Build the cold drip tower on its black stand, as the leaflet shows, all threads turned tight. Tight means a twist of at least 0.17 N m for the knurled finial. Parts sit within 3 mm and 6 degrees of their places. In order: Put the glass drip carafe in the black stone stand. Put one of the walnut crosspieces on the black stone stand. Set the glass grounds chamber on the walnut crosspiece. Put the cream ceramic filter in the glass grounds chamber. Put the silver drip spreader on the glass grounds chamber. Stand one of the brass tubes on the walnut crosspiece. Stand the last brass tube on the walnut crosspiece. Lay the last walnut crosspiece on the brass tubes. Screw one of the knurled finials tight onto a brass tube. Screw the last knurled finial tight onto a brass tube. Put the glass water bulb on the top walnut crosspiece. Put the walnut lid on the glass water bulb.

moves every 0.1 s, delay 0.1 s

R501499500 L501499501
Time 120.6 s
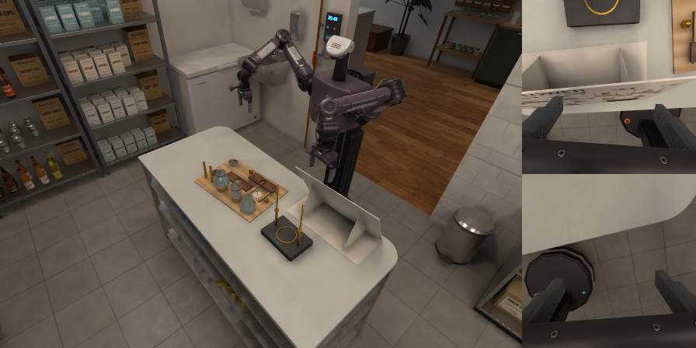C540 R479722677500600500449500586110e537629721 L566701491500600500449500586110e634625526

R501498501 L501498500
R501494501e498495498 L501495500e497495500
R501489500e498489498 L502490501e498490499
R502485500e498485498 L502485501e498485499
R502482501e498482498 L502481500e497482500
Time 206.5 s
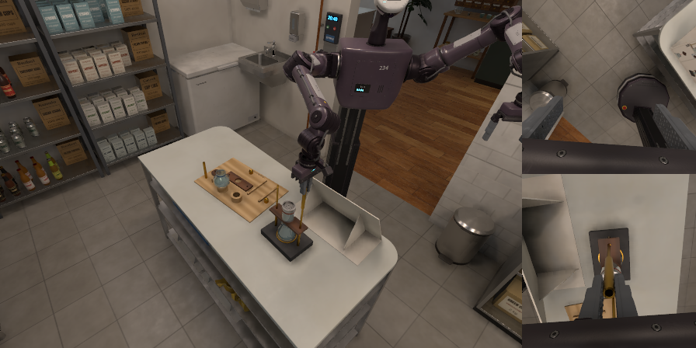C540 R542684446501600500422501437013e537597520 L713642465500600500401500511110e726567540

hold
hold
hold
R500502503
R500499503
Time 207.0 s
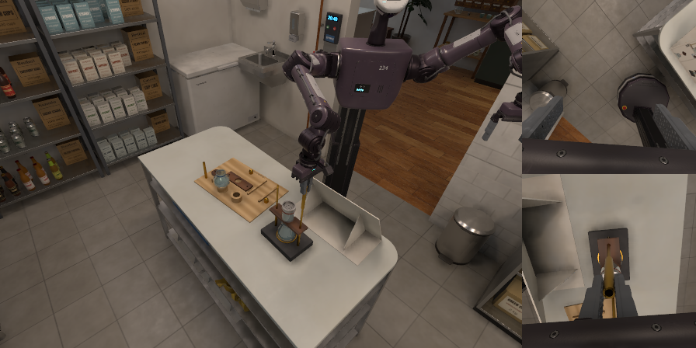C540 R543684446500600499422500437013e537597520 L713642465500600500401500511110e726567540

R499496503
R500493503
R500493503
hold
R500499502
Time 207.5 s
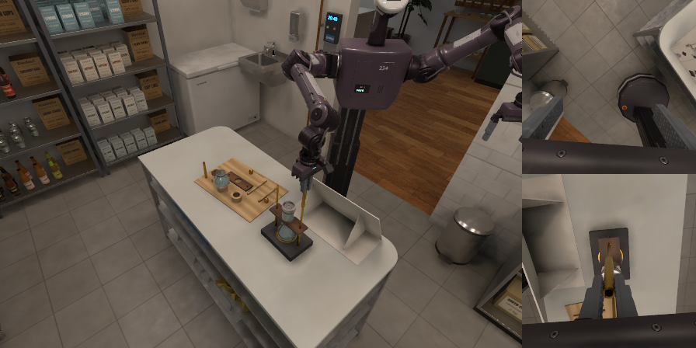C540 R543682446501600500422500437013e536596521 L713642465500600500401500511110e726567540

hold
R499501501
R499504501
R499507502
R500505503
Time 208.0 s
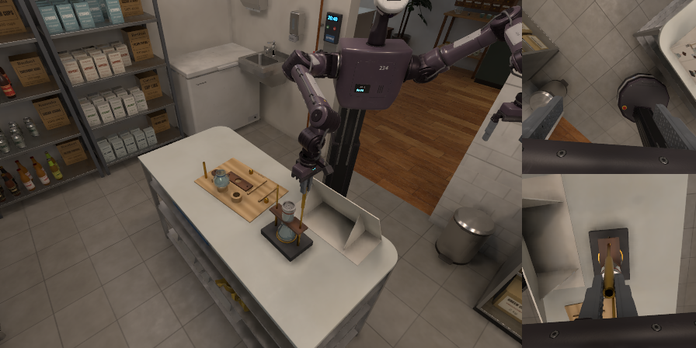C540 R543684446501600500422500437013e536597520 L713642465500600500401500511110e726567540

R501501504
R502502505
R502502505
R500502503
R498502501
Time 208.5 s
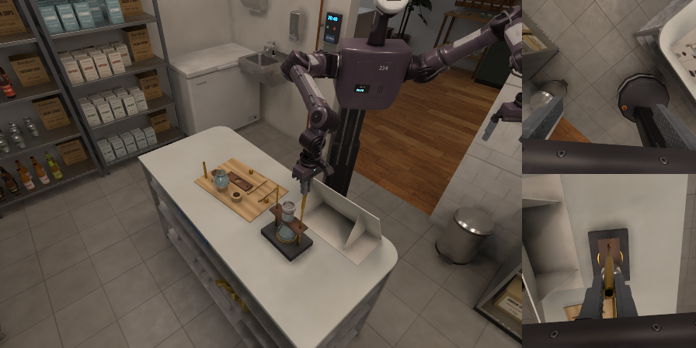C540 R543685446500600499422499437013e535597521 L713642465500600500401500511110e726567540

hold
R499500502
hold
hold
R500506502
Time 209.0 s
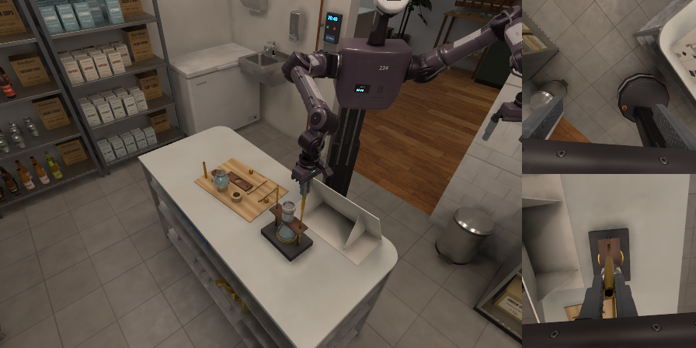C540 R543686446501600500422500437013e536598520 L713642465500600500401500511110e726567540

R500514502
R500524502
R499533502
R499538502
R499537502
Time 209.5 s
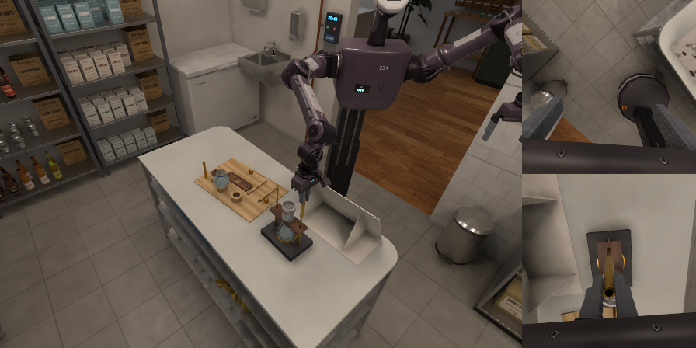C540 R543699446501600500422500437013e536604519 L713642465500600500401500511110e726567540

R500532502e503528493
R500526502
R499518503
R500510502499500499513
R500504502
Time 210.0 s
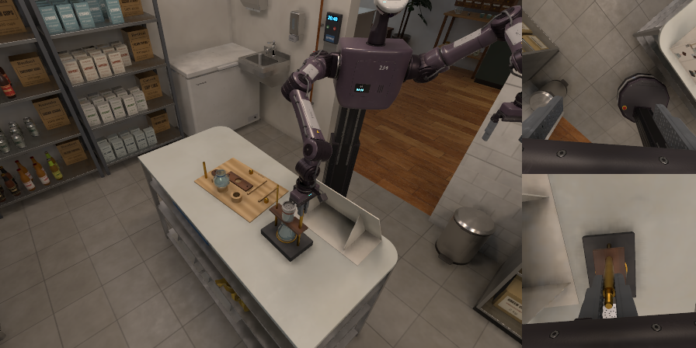C540 R543714446501600499422500437013e536615517 L713642465500600500401500511110e726567540

R500500503500500500500
hold
hold
hold
hold
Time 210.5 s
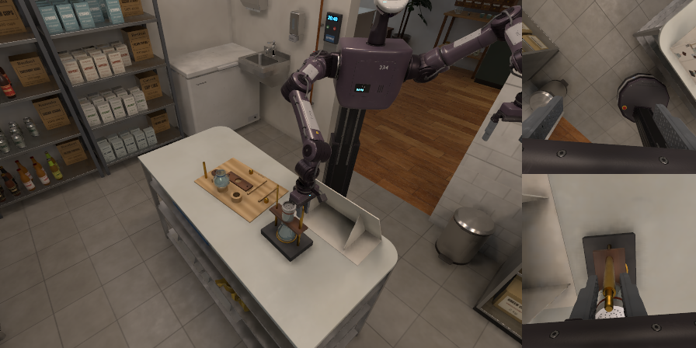C540 R543714446501600499422501437026e536616517 L713642465500600500401500511110e726567540

R499499502
hold
hold
hold
R500493502
R500485502
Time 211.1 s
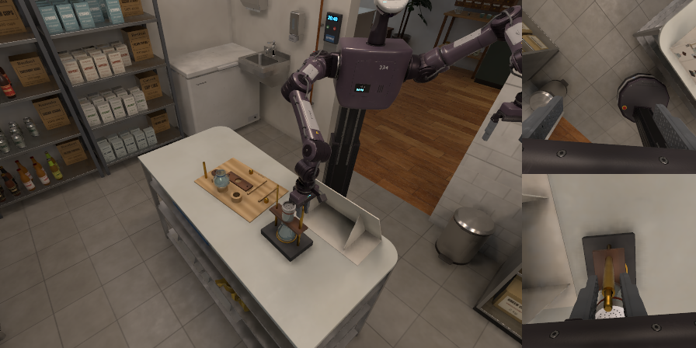C540 R542714446501600499422501437026e536616517 L713642465500600500401500511110e726567540

R500474502
R499465503
R499461503
R500462502
R500471502
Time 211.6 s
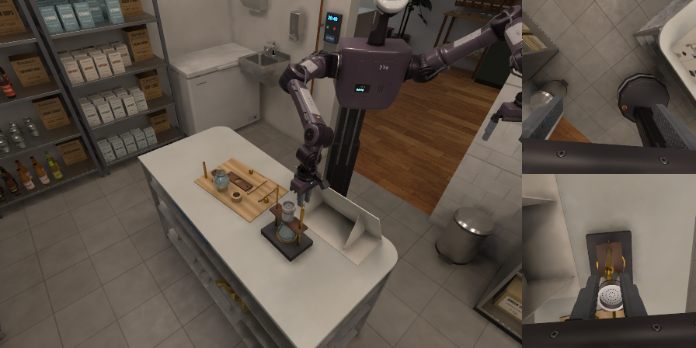C540 R543697446501600499422500437026e534608519 L713642465500600500401500511110e726567540

R500482502
R499492502
hold
hold
hold
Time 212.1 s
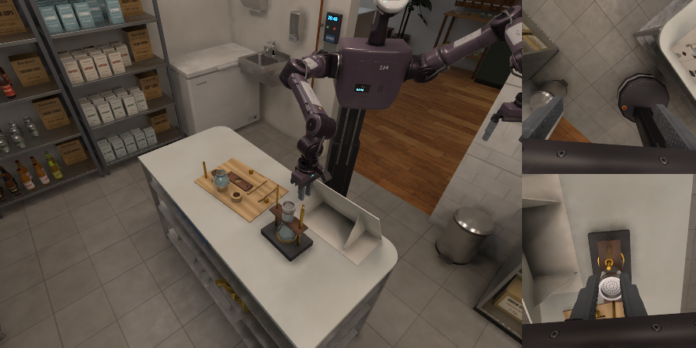C540 R543690446501600499422501437026e534604519 L713642465500600500401500511110e726567540

hold
B496495497
B490487492
B483478486
B476469481
B470462476
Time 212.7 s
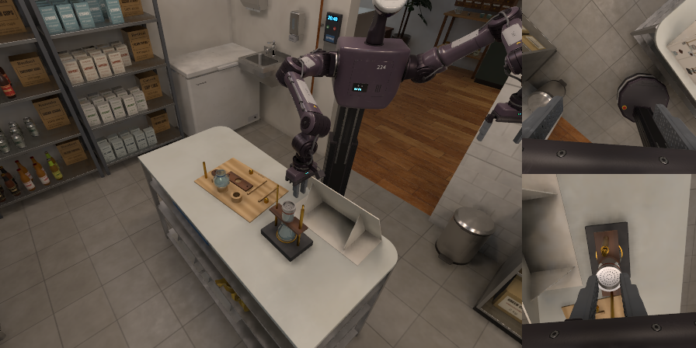C540 R536691451501600500421500439026e527604527 L707643466499600501401499513110e720566543

B465457472
B462453470
B461451470
B460451469
B461452469
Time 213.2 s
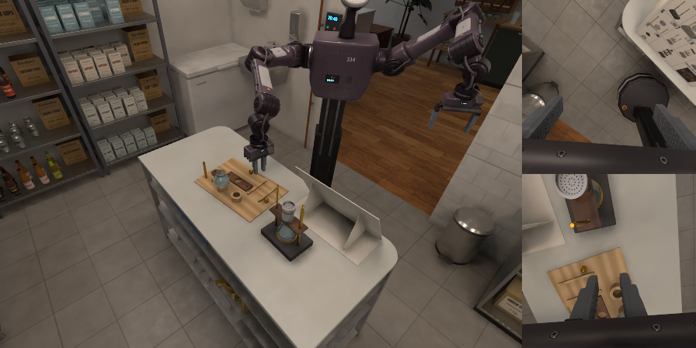C540 R498690486501600499415501448026e499604560 L669642483500600500403500524110e693566556

B464455471
B468460475
B473466479
B479473483
B486482488
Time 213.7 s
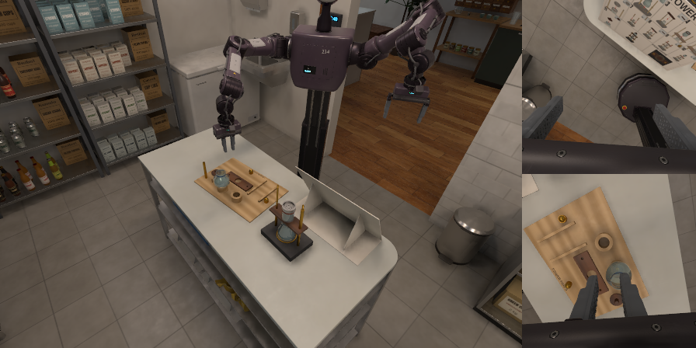C540 R465691523502600499410501457026e475604596 L635642502501600500406501534110e667567571

B493492494
hold
hold
hold
hold
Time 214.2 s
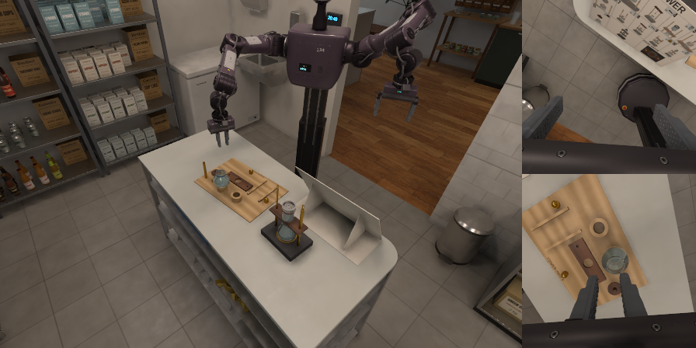C540 R461691530501600499409501459026e471604603 L630643504500600500407500536110e662567574

hold
hold
R500499503500500500500
R501500501
hold
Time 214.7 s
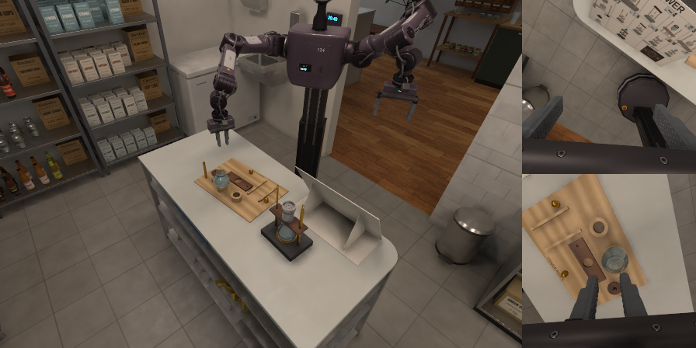C540 R460690531501600499409501459026e471604604 L629642506500600500407500536110e662567574

R501499501500500500505
R499501504
R495505509
R488513515
R481521521
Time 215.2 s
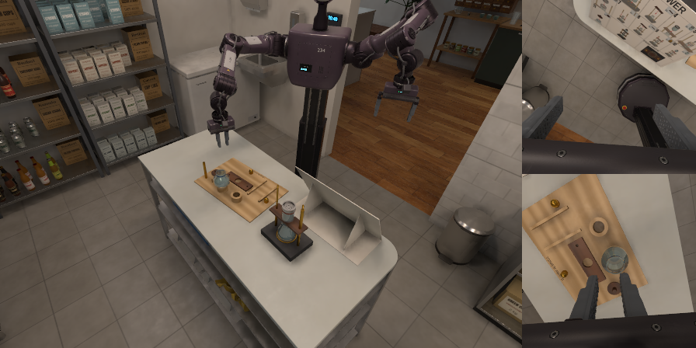C540 R459692531501600499409501459026e470604604 L630642505500600500407500536110e662567574

R476527525500497500500
R474531528500494500500
R474533529500492501500
R475534529500491501500
R475533529500492500500
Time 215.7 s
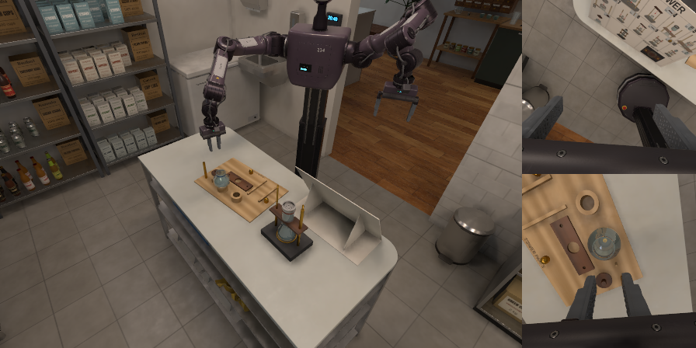C540 R448705542501600499411501454031e461611613 L630642505500600500407500536110e662567574

R476534529500492500500e493521511
R476534528500492501500e493524510
R476535528500493501500e496523509
R477534526500495500500
R480532522
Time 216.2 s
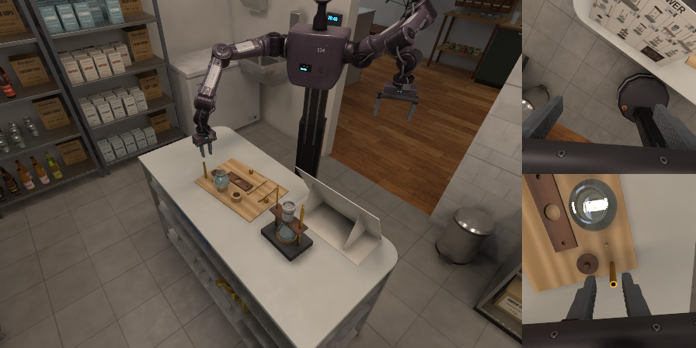C540 R432727559500600500421500439031e456621621 L630642505500600500407500536110e662567574

R487526516
R495518508
R500509503
R501503502
hold
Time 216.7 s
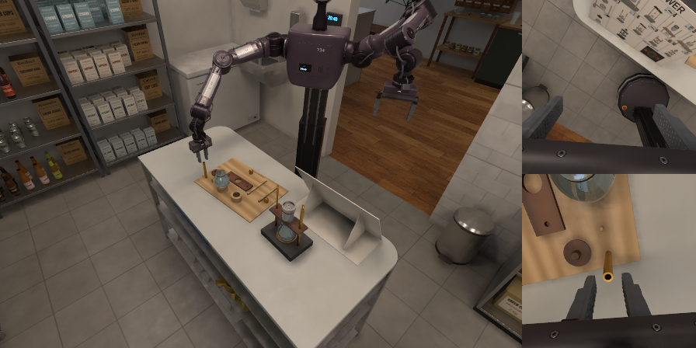C540 R426740566501600500422500437031e456629622 L630642505500600500407500536110e662566574

hold
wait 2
R501498500
hold
hold
R502500501
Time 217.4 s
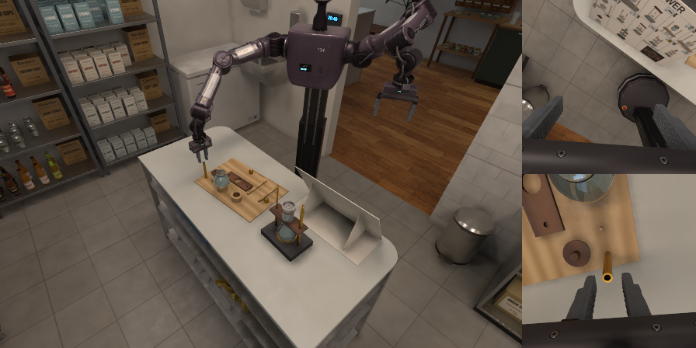C540 R426740565500600500422500437031e456629622 L630642505500600500407500536110e662566574

R502504502
R502509503500499501500
R501514503
R501517502
R501515502
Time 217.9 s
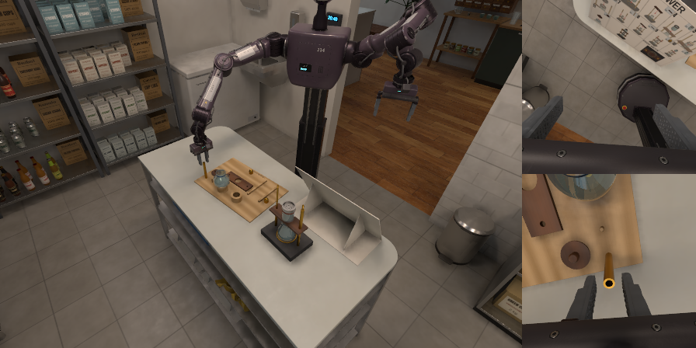C540 R426745566500600500423500437031e457631621 L630642505500600500407500536110e662566574

R501511502
R501505501
hold
hold
R501499502500500500469
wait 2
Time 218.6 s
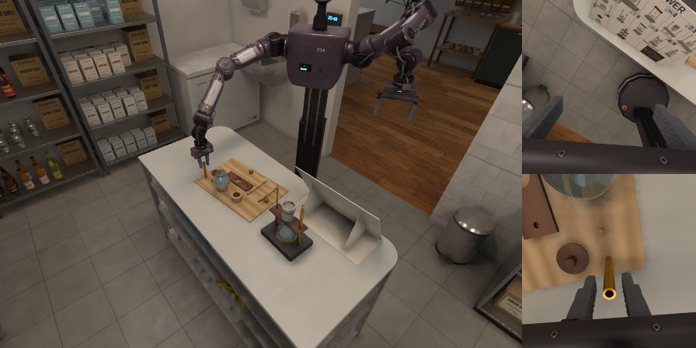C540 R426750566500600500423500437031e460635619 L630642505500600500407500536110e662566574

hold
hold
hold
hold
hold
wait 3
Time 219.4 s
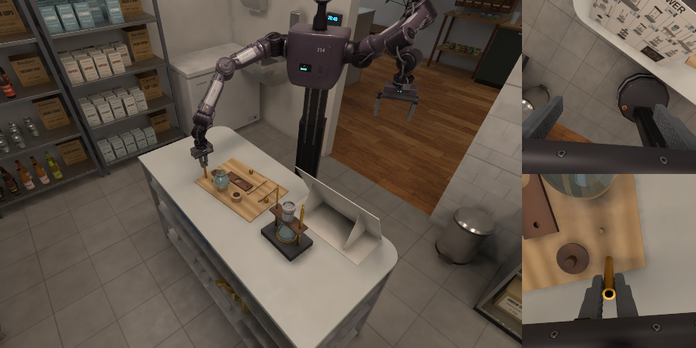C540 R426750566500600500423500437013e460635619 L630642505500600500407500536110e662566574

hold
R501492501
R501484501
R501472502
R501462502
R501457501
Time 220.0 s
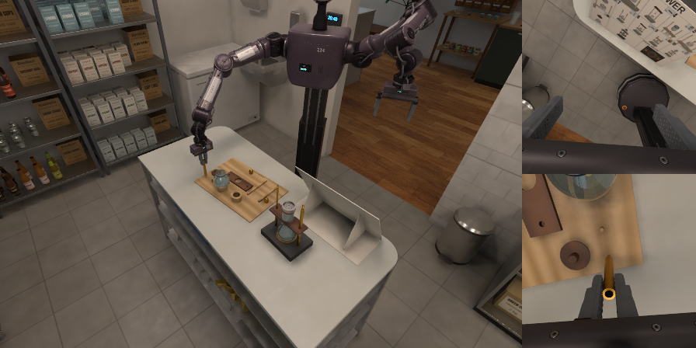C540 R426743566499600500423500437013e457631622 L630642505500600500407500536110e662566574

R501456502e493475506
R501456501e496475505
R501456501
R501457501
R501460502
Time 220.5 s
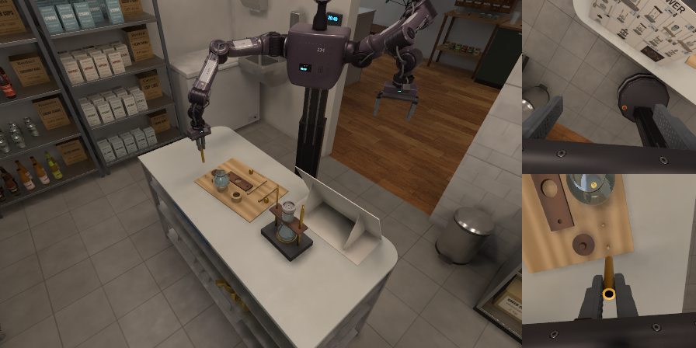C540 R426719566499600500423499437013e452616629 L630642505500600500407500536110e662566574

R501470502
R501481501
R500491500
hold
R501499501
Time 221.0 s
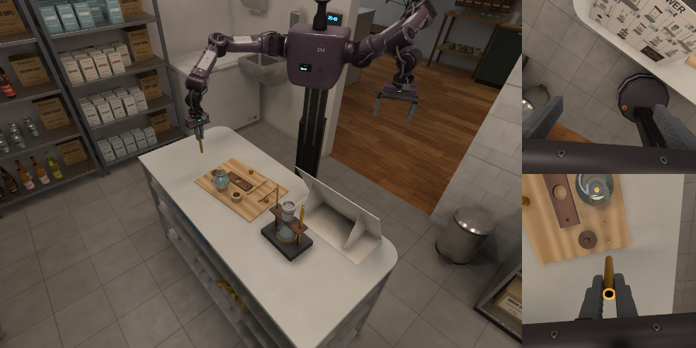C540 R426705566500600500422500437013e451611632 L630642505500600500407500536110e662566574

hold
hold
B503505501
B509514504
B516524507
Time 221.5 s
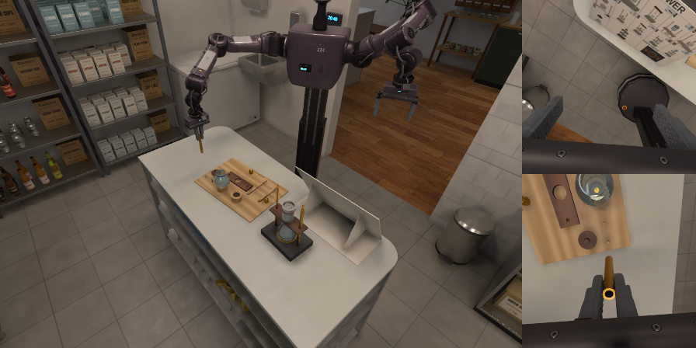C540 R426706566500600500423500437013e452611631 L630642505500600500407500536110e663566574

B522533510
B527541512
B530546513
B533550515
B534553516
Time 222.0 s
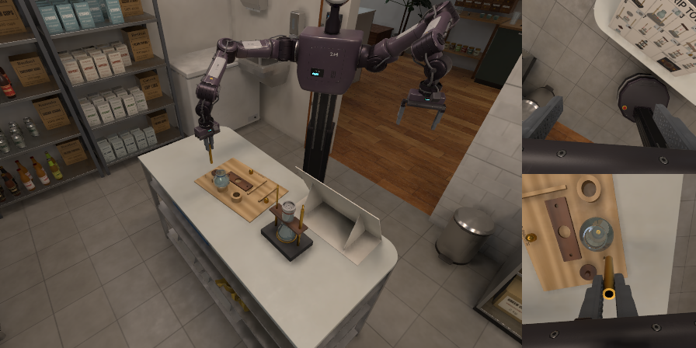C540 R444706540500600500425500434013e467611607 L650643487500600500405500532110e679567558

B534553515
B533552514
B532548514
B528543513
B524537511
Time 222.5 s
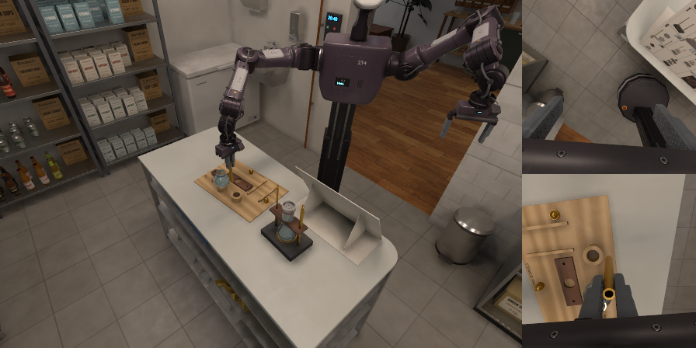C540 R471705505500600500429500430013e490611574 L680642465500600500404500526110e705566537

B519529509
B513519506
B506509503
hold
hold
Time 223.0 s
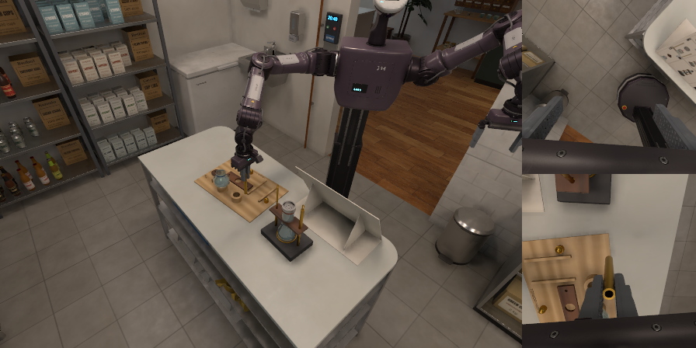C540 R486705488499600500431500427013e502611558 L696643454500600500403500524110e719566527

hold
hold
hold
hold
hold
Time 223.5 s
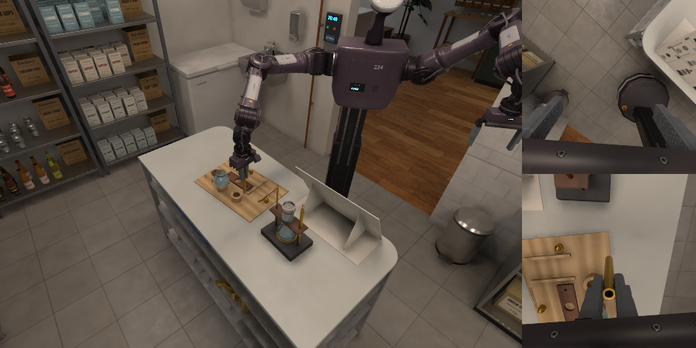C540 R485706489500600500431500427013e502611557 L695642454500600500403500524110e718566527

hold
hold
R500498502
R502493500
R505486499
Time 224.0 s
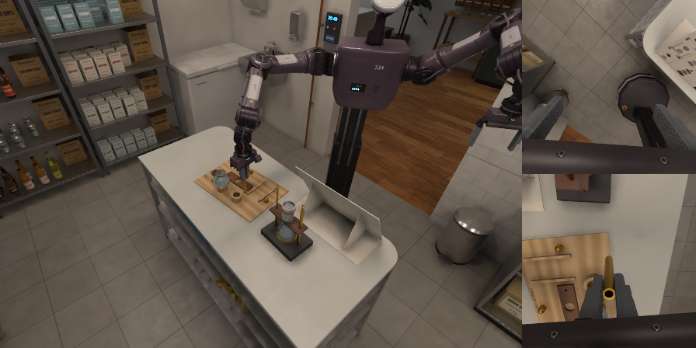C540 R485705489500600500431500427013e502611557 L695642455500600500403500524110e718566527

R510475497
R514465496
R517457495
R519454494e509476492
R522455492e514469489
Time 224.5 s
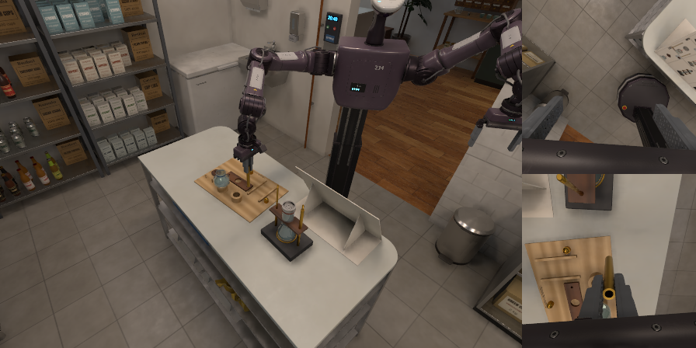C540 R490693487500600500431500427013e502605558 L695642454500600500403500524110e718566527

R525457490e516470487
R529463489e518473486
R532470488e520475484
R533482488e519482484
R534493488
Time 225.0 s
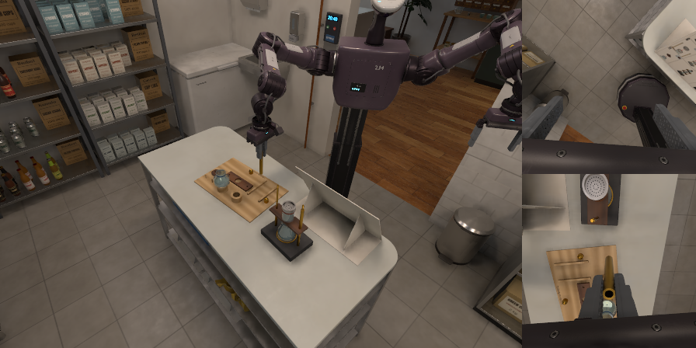C540 R505669480500600500431500428013e510589554 L695642454500600500403500524110e718566527

R530505490
R525514492
R515520495
R506521499
R501516501
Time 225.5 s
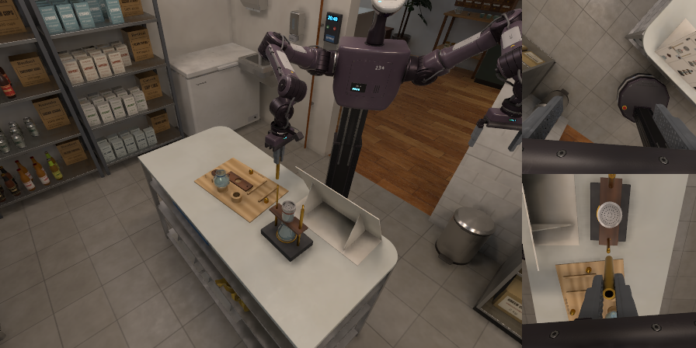C540 R520673474499600500431500427013e515589548 L695642454500600500403500524110e718566527

R500509502
R500504502
R500501502
R500500502
hold
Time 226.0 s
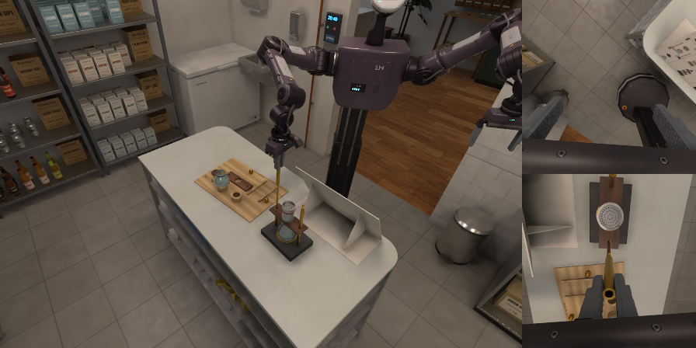C540 R520678474500600500431500427013e514592547 L695642454500600500403500524110e718566527

hold
hold
R500501501
R501503501
R501506502
R501508502
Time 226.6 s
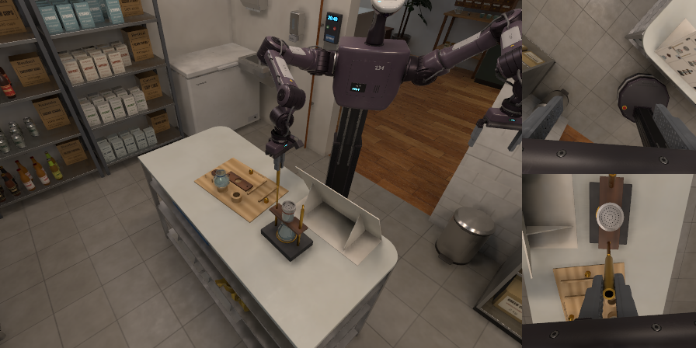C540 R520680474500600500431500427013e514592547 L695642454500600500403500524110e718566527

R500511503
R500511502
R499506501
R498501500
R498500499
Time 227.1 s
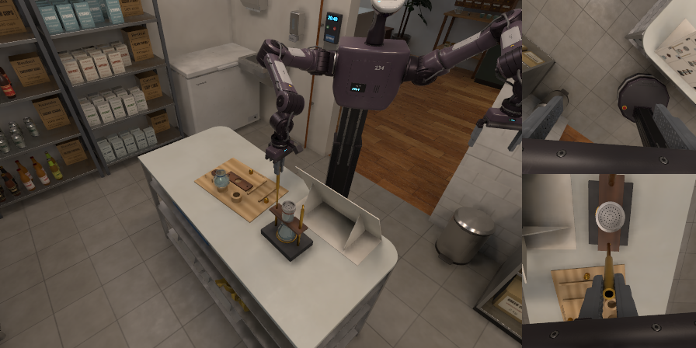C540 R520685474500600500431500427013e513595546 L695642454500600500403500524110e718566527

R498500499500500500500
R499501501
R501503503e502498498
hold
R501499502
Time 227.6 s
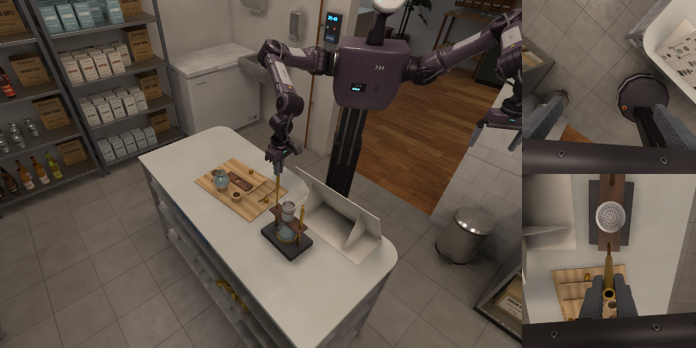C540 R520686474500600500431500427013e514595546 L695642454500600500403500524110e718566527

hold
hold
R500506502
R500514502
R500525501
